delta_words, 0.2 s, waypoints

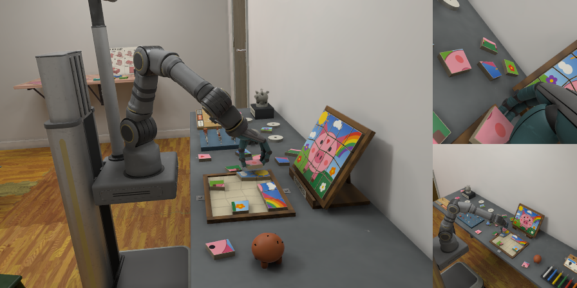R 89 373 884, 0 100 1, 96 0 26, 42, tips 13 10 104, 20 65 106, 6 64 105. Base. Camera 420, -2 33 94, 100 5 0

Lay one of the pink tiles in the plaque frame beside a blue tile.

R left 23 near 63 cw 2 close 15t501512499i500494500m500495499 B500500500
